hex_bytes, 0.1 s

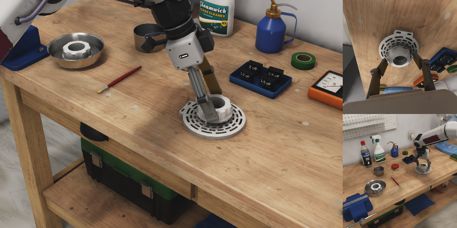R 88 631 898, 39 92 -6, 15 0 99, 86. Camera 685, 0 60 80, 100 0 0

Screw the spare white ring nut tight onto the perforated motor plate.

7FC7FA8047688006A067A
